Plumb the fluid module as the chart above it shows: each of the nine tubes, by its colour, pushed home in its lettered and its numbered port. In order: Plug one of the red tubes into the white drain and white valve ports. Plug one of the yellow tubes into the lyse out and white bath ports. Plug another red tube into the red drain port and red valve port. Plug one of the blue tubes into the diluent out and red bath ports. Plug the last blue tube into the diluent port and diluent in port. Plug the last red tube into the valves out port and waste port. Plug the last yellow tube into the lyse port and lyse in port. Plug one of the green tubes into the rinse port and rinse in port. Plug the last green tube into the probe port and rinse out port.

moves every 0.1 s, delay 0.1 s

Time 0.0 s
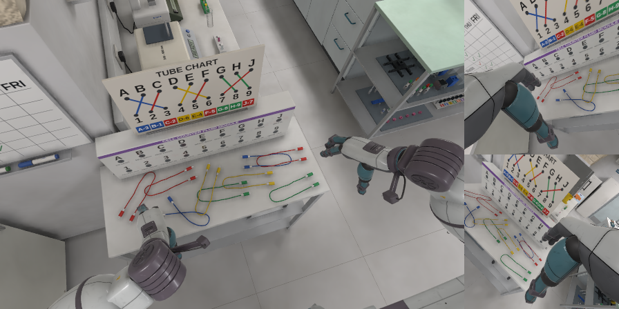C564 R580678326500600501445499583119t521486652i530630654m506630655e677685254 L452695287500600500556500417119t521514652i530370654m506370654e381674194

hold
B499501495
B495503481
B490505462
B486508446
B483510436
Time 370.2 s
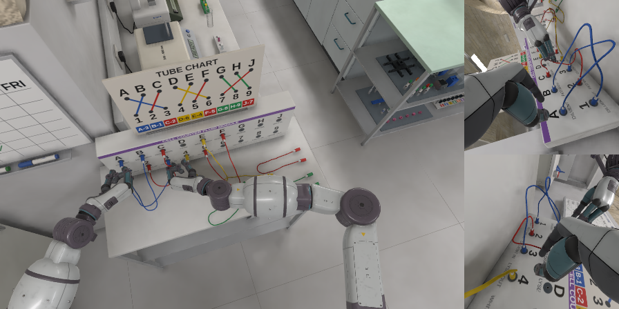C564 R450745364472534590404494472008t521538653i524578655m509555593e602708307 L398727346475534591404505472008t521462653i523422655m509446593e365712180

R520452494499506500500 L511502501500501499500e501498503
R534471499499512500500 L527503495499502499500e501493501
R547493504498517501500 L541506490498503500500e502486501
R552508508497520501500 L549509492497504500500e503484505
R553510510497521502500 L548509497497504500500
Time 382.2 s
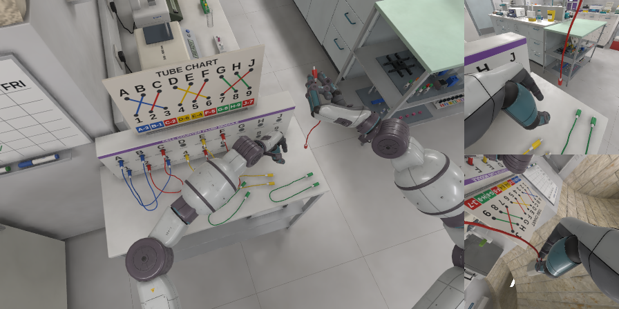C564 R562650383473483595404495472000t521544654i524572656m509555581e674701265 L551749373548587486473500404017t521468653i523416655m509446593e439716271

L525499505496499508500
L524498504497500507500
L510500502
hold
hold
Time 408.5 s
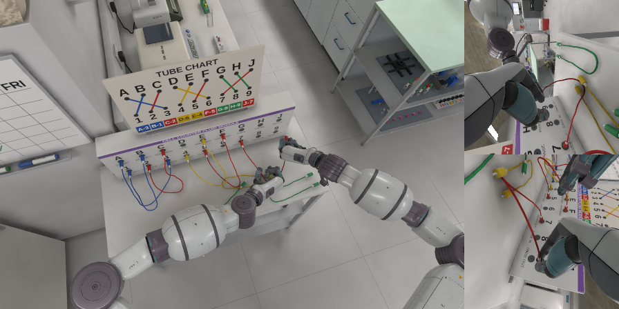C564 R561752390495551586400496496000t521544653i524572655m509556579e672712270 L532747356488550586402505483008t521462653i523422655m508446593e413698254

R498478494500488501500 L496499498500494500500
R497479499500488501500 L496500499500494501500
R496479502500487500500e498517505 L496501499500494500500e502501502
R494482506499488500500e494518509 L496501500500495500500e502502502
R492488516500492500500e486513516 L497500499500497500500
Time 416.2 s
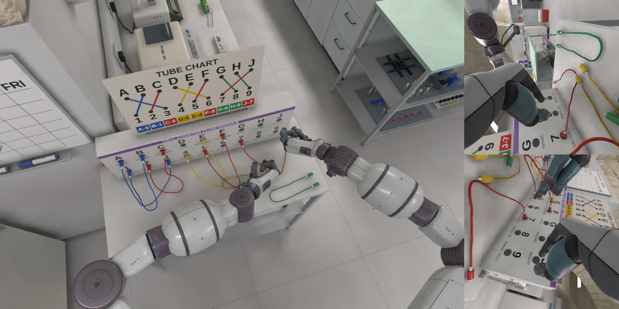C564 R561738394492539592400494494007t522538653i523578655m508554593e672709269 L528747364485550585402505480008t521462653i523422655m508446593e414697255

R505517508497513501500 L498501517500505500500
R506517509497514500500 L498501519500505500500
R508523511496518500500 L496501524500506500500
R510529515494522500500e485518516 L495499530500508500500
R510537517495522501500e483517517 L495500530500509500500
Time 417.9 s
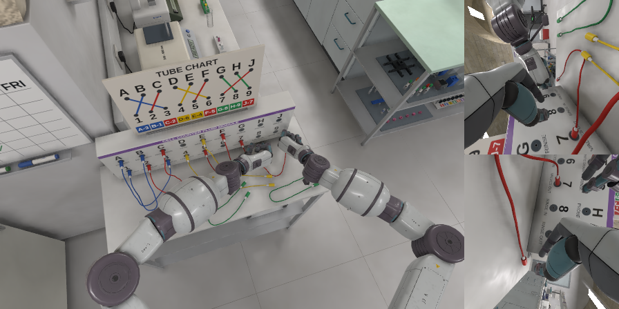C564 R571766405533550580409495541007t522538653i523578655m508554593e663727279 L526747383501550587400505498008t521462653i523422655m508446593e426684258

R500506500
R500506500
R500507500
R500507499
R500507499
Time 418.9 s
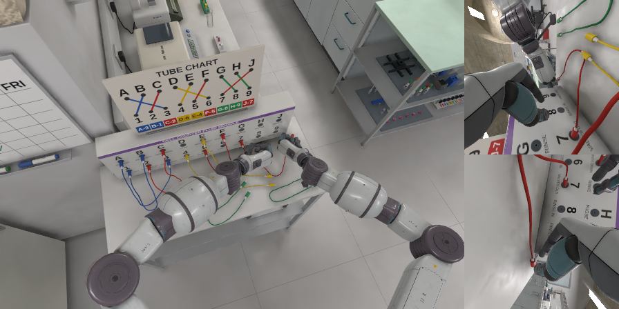C564 R571773405533550580409495541007t522538653i523578655m508554593e663730279 L526747383501550587400505498008t521462653i523422655m508446593e426684258

R500506500e500499500
R500506500
R500505500
R500507499
R500506500
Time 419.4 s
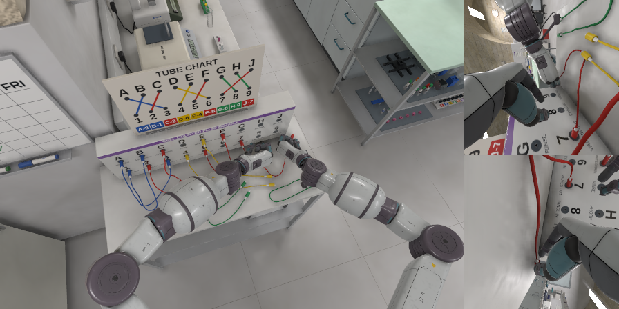C564 R570775405533550580409495541007t522538653i523578655m508554593e662730280 L526747383501550587400505498008t521462653i523422655m508446593e426684258

R500505500
hold
Ri500500499
hold
Ri500498499
Rt501504500i500496500
Rt501505500
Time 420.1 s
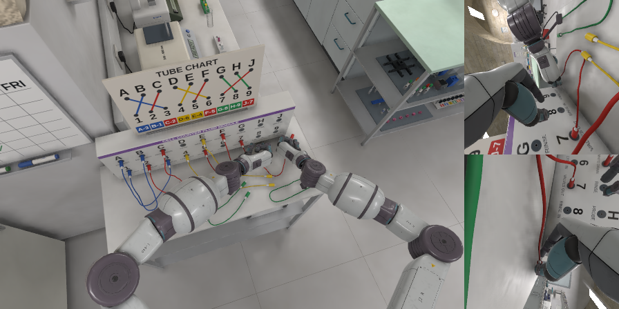C564 R570777404533550580409494541007t520538653i523577655m508554593e662731280 L526747382501550587400505498008t521462653i523422655m508446593e426684258

Rt501505500i500495500
Rt501505500i501494500
Rt501504500i501493500
Rt501504500i501492499
Rt500504500i501491499
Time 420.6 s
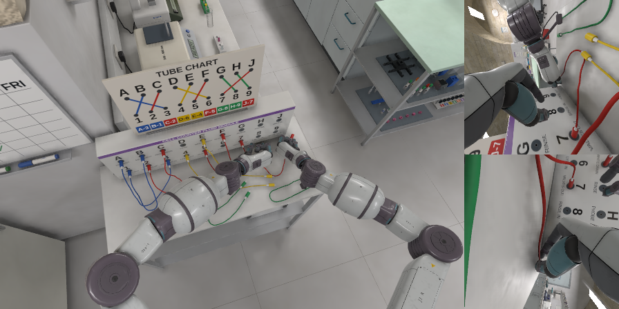C564 R570776404533550580409494541000t521546653i524573656m508554593e662731280 L526747382501550587400505498008t521462653i523422655m508446593e426684258

Rt500504500
Rt500504500
Rt500503499i501492498m500500499
Rt501508497i502487496m500500497
Rt501512496i503483495m500499496
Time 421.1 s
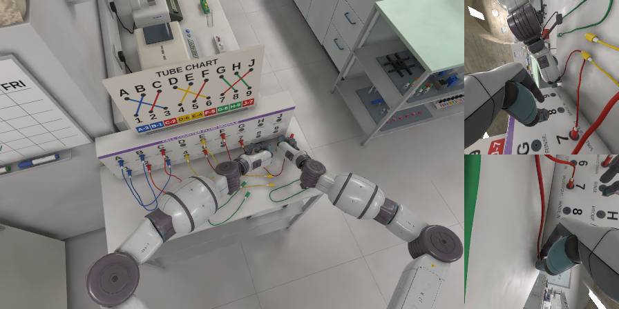C564 R570776404533550580409494541000t521548653i524569656m508554592e662731280 L526747382501550587400505498008t521462653i523422655m508446593e426684258

Rt502513496i503483495m500500496
Rm500500496
Ri503484495m500500496
Rm500500496
Rm500500496
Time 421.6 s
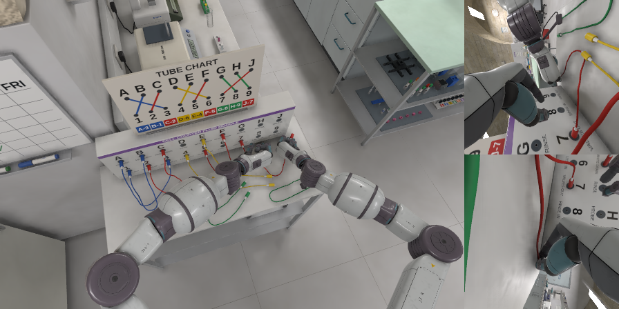C564 R570776404533550580409494541000t521548653i525567656m508554586e662731280 L526747382501550587400505498008t521462653i523422655m508446593e426684258

R502497499499499500500
R502489496499498500500t501514496m500500496
R501481493500494500500t501513496
R498476490500489500500t501510497i501489496m500501497
R499476489500487500500t501508498i501491497
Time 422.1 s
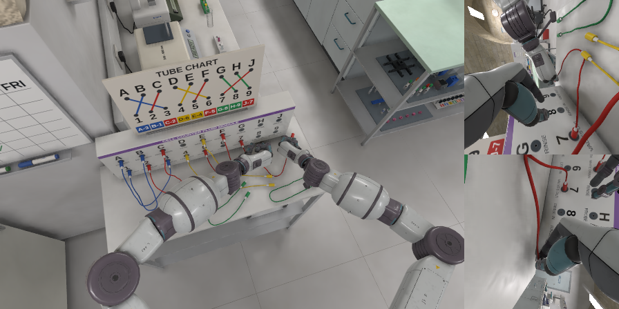C564 R570771403528550582407494536000t521547654i526566656m508554581e664729278 L526747383501550587400505498008t521462653i523422655m508446593e426684258

R498477490500487500500t501510497i501490497
R499485493500490500500t501513497i501489497
Rt502515496i502488496
R500499500t502512497i502490497m500501499
Rt501509498i501490497m501500500
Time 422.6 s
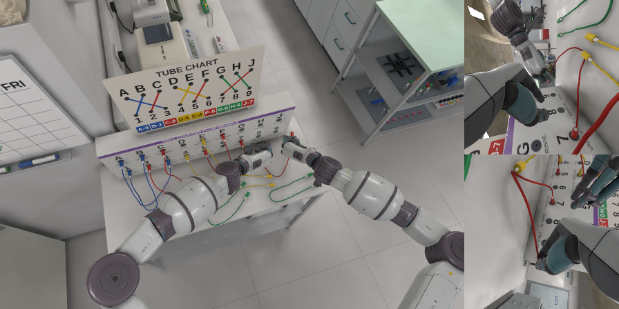C564 R569764399515550586402494520000t521547654i525567656m508555579e669722274 L526747383501550587400505498008t521462653i523422655m508446593e426684258

Ri501490497m500500501
R498494498500497500500m500499502 L498492496
R495486495500492500500 L496481491500499500500
R494479492500488500500 L495472487500498500500
R493477491499487500500m500500501e502467495 L495470485500498500500e498485493
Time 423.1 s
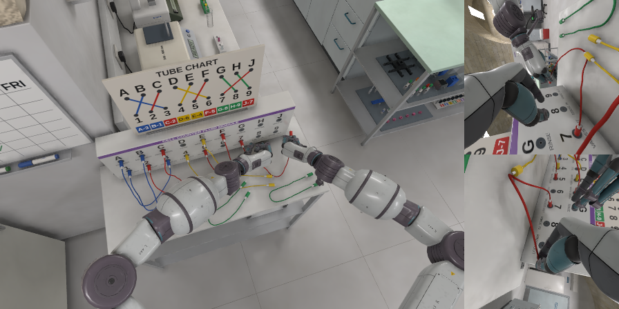C564 R567760398509550586401494513000t520547654i525567656m509555581e670720273 L525742381500550587400505497008t521462653i523422655m508446593e425681256

R494478492499487500500t502511496i502488496e500467496 L495472486500498500500e498473485
R494480495500488500500t502513496i502487496m500501499e500476497 L494475488e501469484
R495483496500490500500t502514496i502486495m500501498e500490498 L495475490500499500500e502471485
R493482496500489500500t502512497i502487496e501506500 L496477489
R489477497499486500500t501509497i501490497e500518504 L495472486500498500500
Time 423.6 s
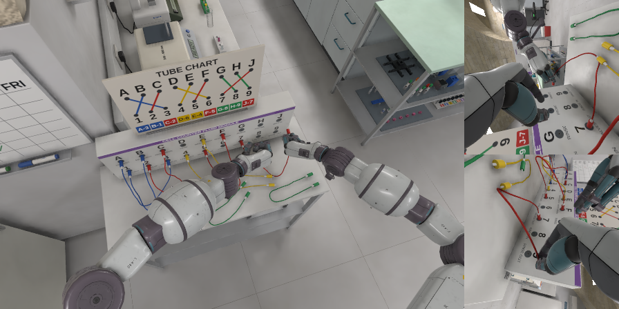C564 R563750395491550586400494493000t521548654i525567656m509556580e670708271 L522729374498550587400506494008t521462653i523422655m508446593e423669249

R486475499499485500500e495519507 L494470485
R484476502500487500500t502511496i502488496 L494476486
R486480504501491500500t502513496i502487496 L496482491
R493492503500495500500t502514496i502486495 L498494496
Rt502513497i502487496m500500499
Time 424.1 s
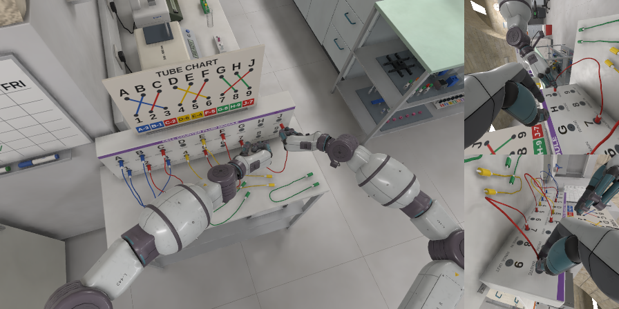C564 R556738395473550583404495472000t520547654i525566656m509556579e667715275 L519716368496549587400506493008t521462653i523422655m508446593e423656240

Rt502509498i502490497
Rm500500501 L500500500
hold
Rm500499502
R500499500
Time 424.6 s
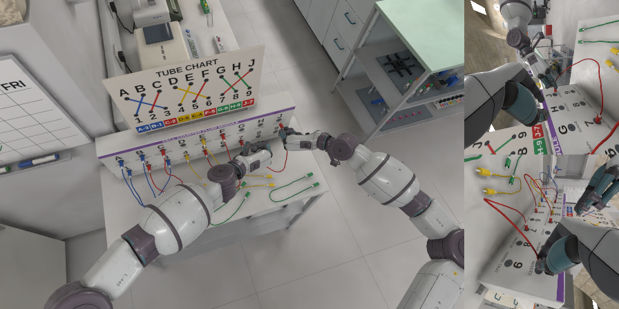C564 R556739395473550582404494472000t521547654i525567656m509556580e667715275 L519717368496550587400506493008t521462653i523422655m508446593e423656240

R500499500 L500500500
hold
hold
R500500503
R500500506
R499500508 L500500500
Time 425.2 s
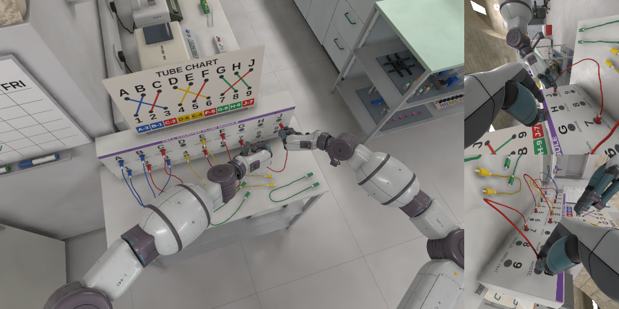C564 R556738395473550582404494472000t521547654i525567656m509555581e667715275 L519717368496550587400506493008t521462653i523422655m508446593e423656240

R499500507
R498500505
R497501503
Rt501510497m500500501
R499501504t501511496i501488496m500501500
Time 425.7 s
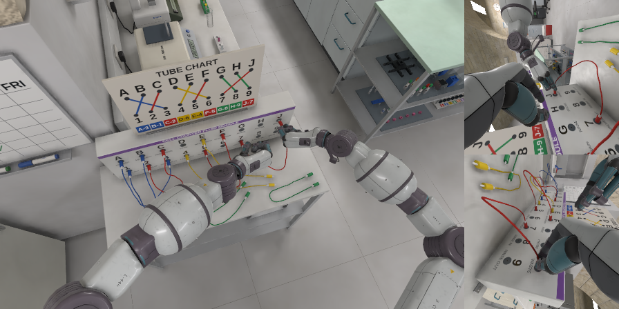C564 R555738398473550582404494472000t521547654i525566656m509555581e665716277 L520716367496550587400506493008t521462653i523422655m508446593e423656239

Rt501513496i501487496m500501499
Rt501514496i502486495m500501498
Rt502515496i503485495
Rt502518495i503485495
Rm500500499
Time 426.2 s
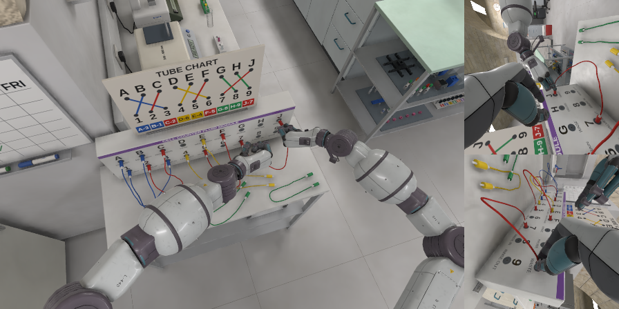C564 R555738398473550582404494472000t520546655i526563655m509556579e665716277 L520716367496550587400506493008t521462653i523422655m508446593e423656239

hold
hold
hold
hold
R497502502
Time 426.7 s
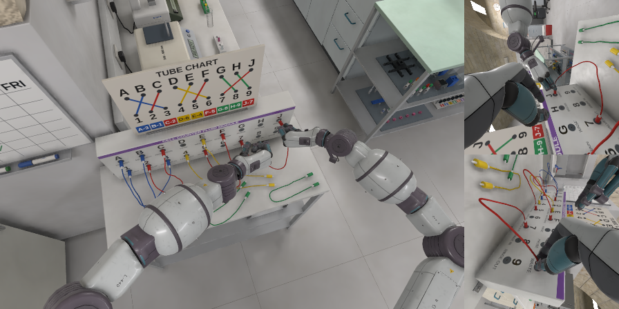C564 R555738398473550582404494472000t520546655i527563655m509556579e665716277 L520717367496550587400506493008t521462653i523422655m508446593e423656239

R496503503
hold
R497503504
R497503505
R497503506
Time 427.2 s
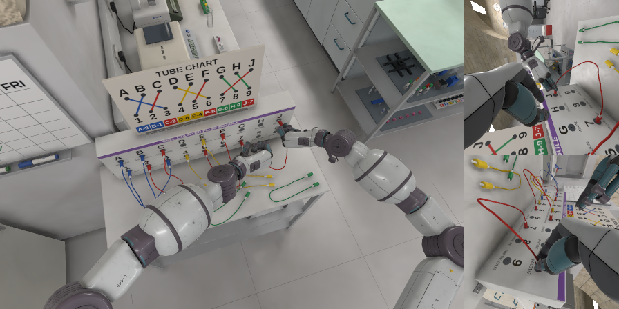C564 R555739398473550582404494472000t520546655i527563655m509556579e664716278 L520716367496550587400506493008t521462653i523422655m508446593e423656239

Rt502515496i500489496
Rt502512497i500492497m500499502
Rm500499504
hold
R498502506502500500500m500500504
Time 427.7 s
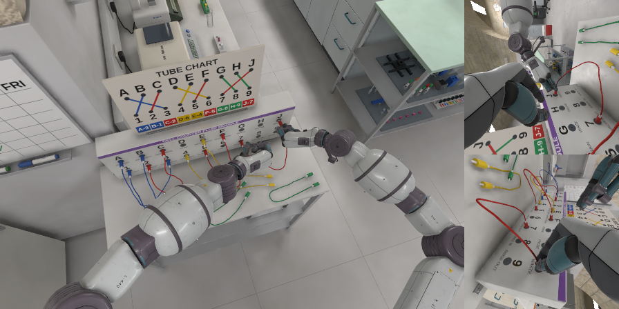C564 R555739399473550582404494472000t520546655i526561654m509555582e664716278 L520716367496550587400506493008t521462653i523422655m508446593e423656239

R498503504507500502500
R497504503513500504500
R497507502516500505500e508520494
R499506500516501505500t502513496i501495498
R501502499510501504500t503514496i501494498m500500499
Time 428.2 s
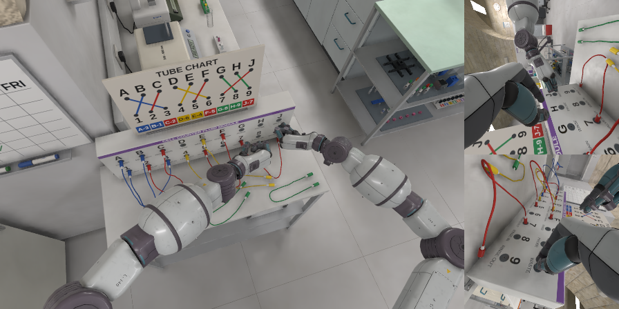C564 R553740400472534590404495472000t519547655i526559653m509555584e666721276 L519717368496550587400506492008t521462653i523422655m508446593e423656239

R501499500t502505499i499505502m500499500
R499499501m500499504
R498502502m500499506
Rm500500506
Rm500500504
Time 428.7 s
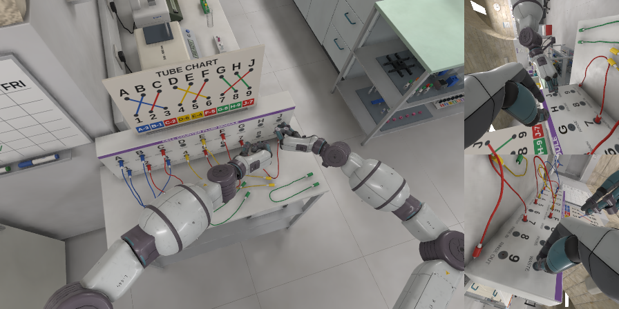C564 R553740401472528592404494472000t519548654i526563655m509554590e667725275 L519717368496550587400506493008t521462653i523422655m508446593e423656239

R500499500
Rm500500502
hold
Ri500502501
Rt502503499
hold
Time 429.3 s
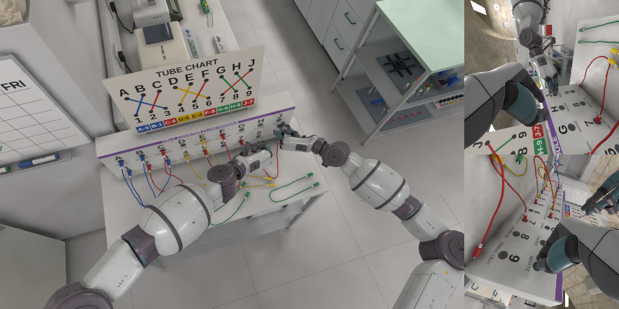C564 R553740401472528592404494472000t519548654i525564655m509554593e667725275 L519717368496550587400506493008t521462653i523422655m508446593e423656239

Rt502504498i500498499
Rt502505498i500497499m500500499
Ri500496499m500500498
Rt502506499m500500497
R501503498498503500500t501503499i500499499
R501506496496506500500t501496499i499506500m500500501e502481498
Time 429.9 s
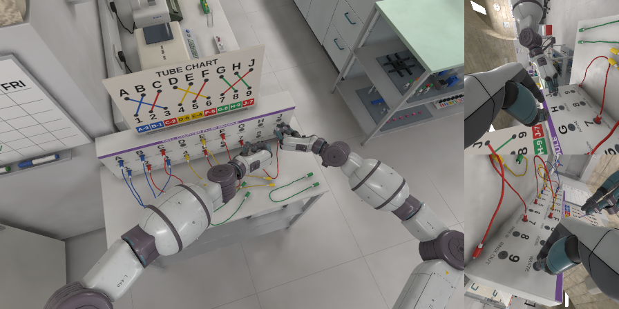C564 R554740401472528592404494472000t520549654i525565655m509554590e667724275 L519717368496550587400506493008t521462653i523422655m508446593e423656239

R501507493494508500500t501490500i498514501m500500503e502470497
R501507494494508500500t502490500i498519502e500466498
R501505495495507500500t501492500i499512500e497465498
R502507496495506500500i500503499e497471498
R502507496494506500500t500499500e497477499
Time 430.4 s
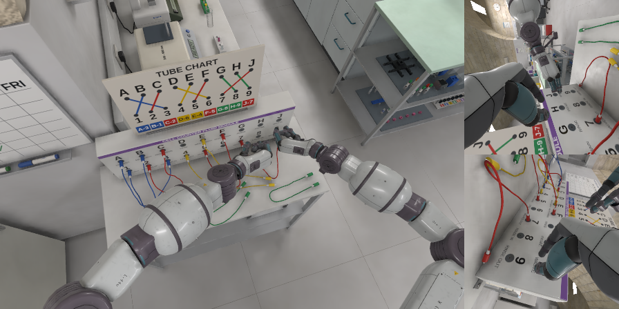C564 R554744398483535592402492484008t521539653i523580656m509554593e668712274 L519716367496550587400506493008t521462653i523422655m508446593e423656239

R502506496494506500500i500499499e499488499
R500504496495506500500e500499500
R500504496496506500500
R500512499493509500500
R500519504488515501500
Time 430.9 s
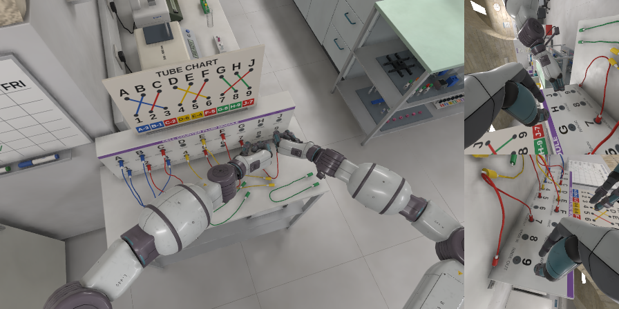C564 R555747396492543590401491495008t521538653i524578655m509554593e667708274 L519717367496550587400506493008t521462653i523422655m508446593e423656240

R498526508485520501500
R496529513485522500500
R496527514486520500500
R496523512488516500500
R498514508492511500500
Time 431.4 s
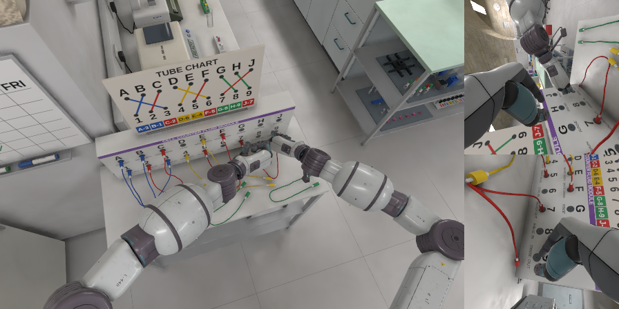C564 R556761401519565574405493531008t521538653i524578655m509554593e657716284 L519717368496550587400506492008t521462653i523422655m508446593e423656239

R499507503
hold
hold
hold
R500501500
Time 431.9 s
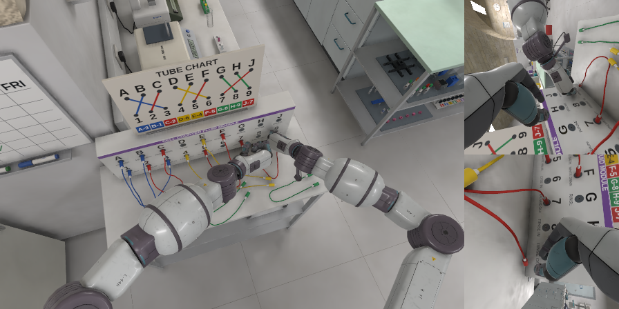C564 R556764402524568569407495538008t521538653i524578655m509554593e655716286 L520717367496550587400506493008t521462653i523422655m508446593e423656239

R500504500
R500506500
R500506500
R500505500
R499506500
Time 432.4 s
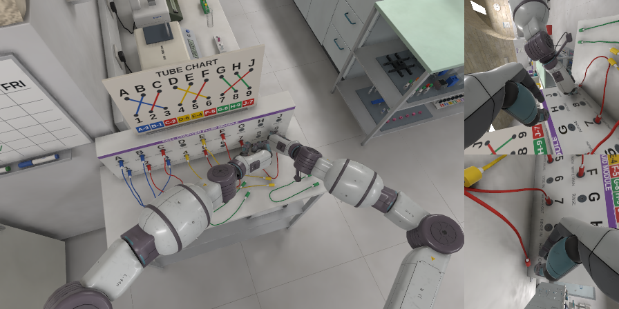C564 R556766402524568569407495537008t521538653i524578655m509554593e655717286 L519717368496550587400506493008t521462653i523422655m508446593e423656239

R499507500
R500507500
R500506500
R500506500
R500506500500499500500
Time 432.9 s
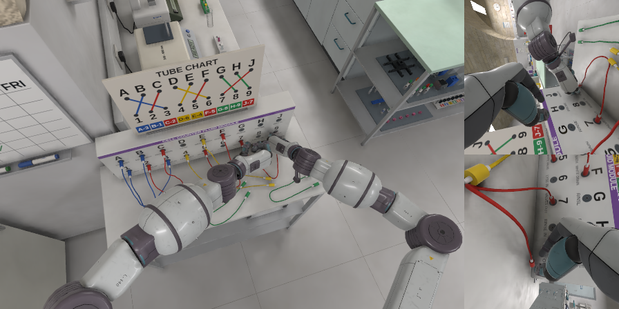C564 R555770402524568569407495537008t521538653i524578655m509554593e654719286 L519717368496550587400506493008t521462653i523422655m508446593e423656239

R500506500
R500506500
R500506500
R500506500
R500506500
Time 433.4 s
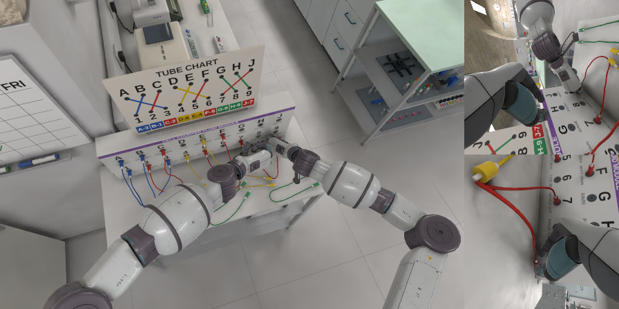C564 R555773402524568569407495537008t521538653i524578655m509554593e654720286 L519717368496550587400506493008t521462653i523422655m508446593e423656239

R500506500
R500504500
R499502500
hold
hold
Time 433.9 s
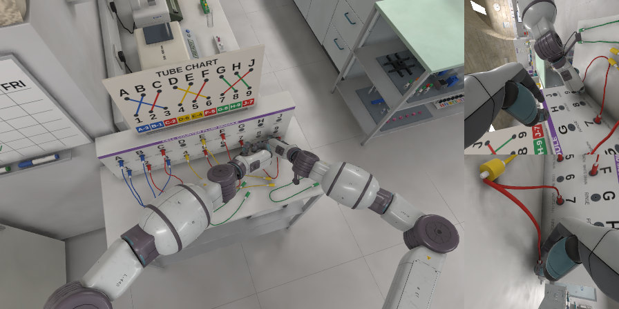C564 R555775402524568570407495537008t521538653i524578655m509554593e654721286 L519717368496550587400506493008t521462653i523422655m508446593e423656239

Rt500501500i500499500
Rt500505500i500496500
Rt500505500i500495500
Rt500505500i500495500
Rt500505500i501495500
Rt500505500i501495500
Rt500505500i501494500
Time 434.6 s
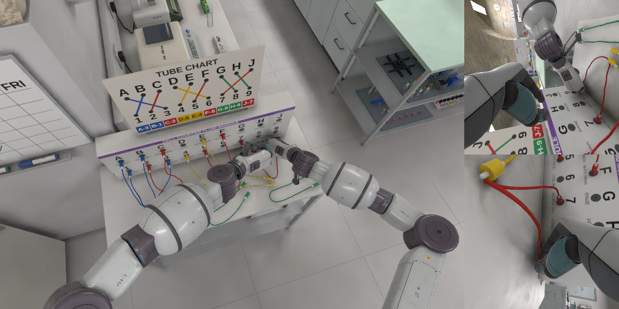C564 R555775402524568570407495537000t521544653i524572655m509554593e654721286 L519717368496550587400506493008t521462653i523422655m508446593e423656239

Rt500501499i500498499
Rt501506498i501494498m500500498
Rm500500496
Rt500506498i501494498
Rm500500496
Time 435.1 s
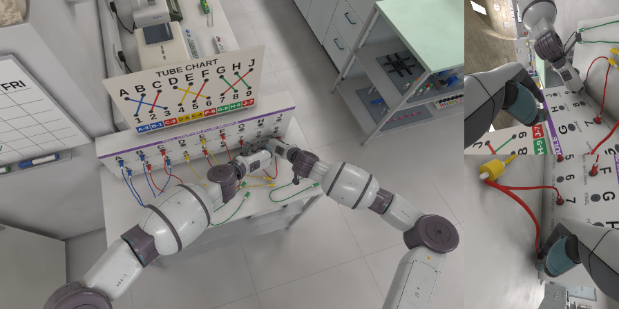C564 R555774402524568570407495537000t522547653i525569655m509554591e654721286 L519717368496550587400506493008t521462653i523422655m508446593e423656239

Rt500505499i500496499m500500496
Rm500500496
Rm500500496
Ri501495499m500500497
Rt500503499i500497499m500500499
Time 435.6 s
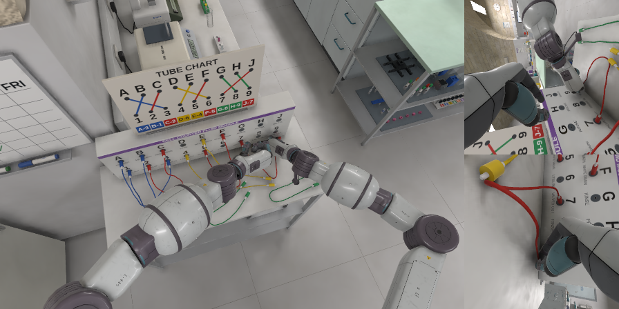C564 R555774402524568570407495537000t521547653i524569655m509554584e654721286 L519717367496550587400506493008t521462653i523422655m508446593e423656239

Rt500498499i500502499m500500505
Rt500495500i499506500m500500508
Rt500494500i499507500m500501508
Rm500500505
Ri500502500
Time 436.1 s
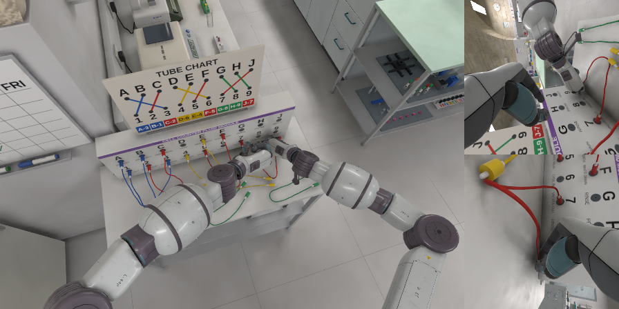C564 R555775402524568569407495537001t521543653i524573655m509554591e654721286 L519717368496550587400506493008t521462653i523422655m508446593e423656240

R500501499504500499500
R499502498508501497500
R499504497511501496500
R499503498511501496500
R500503498508500497500
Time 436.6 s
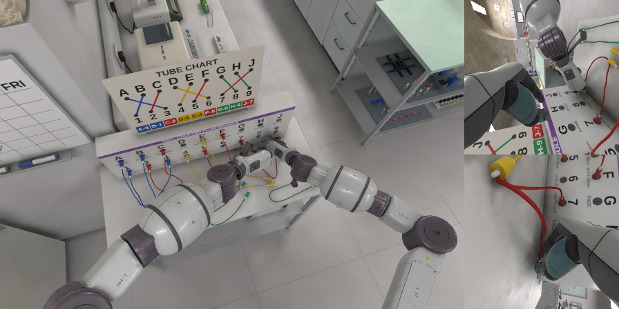C564 R555775402526561575407495537004t521541653i524575655m509554593e655724286 L519717368496550587400506493008t521462653i523422655m508446593e423656239

hold
hold
hold
Rt500502500i500498500
Rt500505500i500496500
Ri500495500
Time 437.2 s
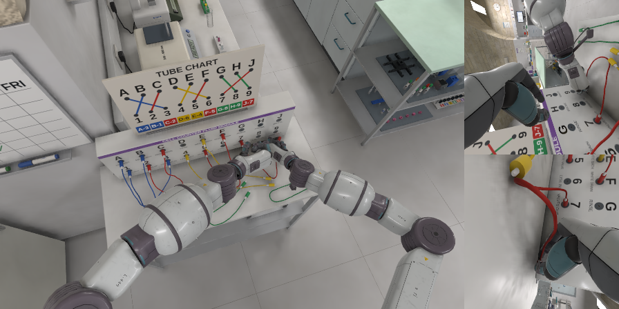C564 R555775401528554579407495537002t521542653i524574655m509554593e656727285 L519717368496550587400506493008t521462653i523422655m508446593e423656239

Rt500504500i501495500
Rt500504500i501495500
Ri501495500
Rt500502499i500497499
Rt501508498i501492497m500500497
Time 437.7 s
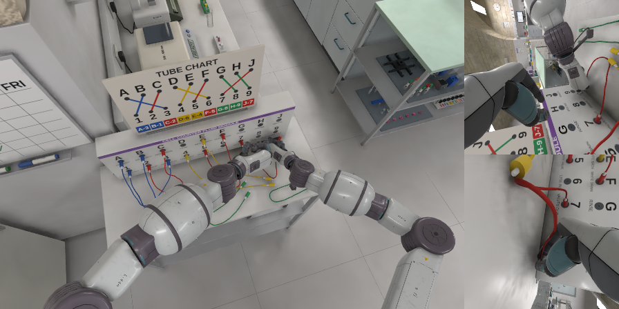C564 R555775401528555579407495537000t521546654i525569656m509554593e656727285 L519717368496550587400506493008t521462653i523422655m508446593e423656239

Rt501512497i502488496m500499496
Rm500499496
Ri502488496m500500496
Rt501511496m500500496
Ri502488496m500500496
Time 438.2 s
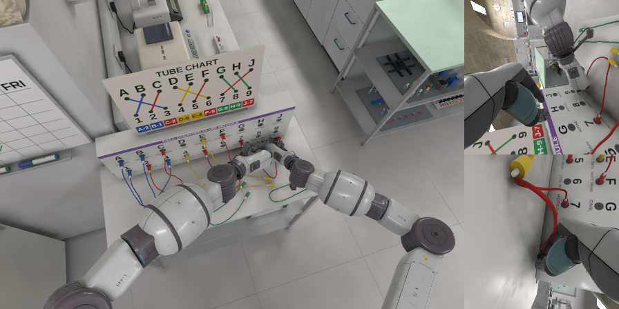C564 R555775401528555579407495537000t522547653i525568655m509554587e656727285 L519717368496550587400506493008t521462653i523422655m508446593e423656239

Rm500500496
hold
Rm500500496
hold
hold
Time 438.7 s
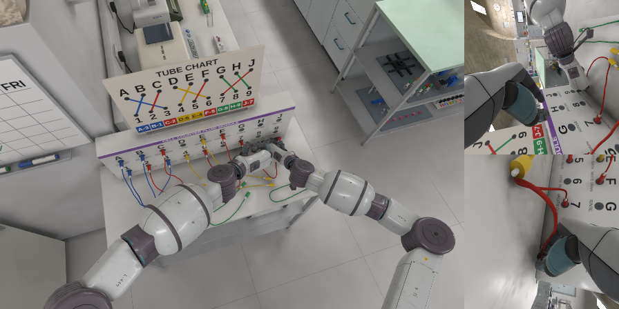C564 R555775401528555579407495537000t522547653i525568655m509554582e656727285 L519717368496550587400506493008t521462653i523422655m508446593e423656239

Rm500501498
R500500501
Re499497501
R500501501m500502499
hold
hold
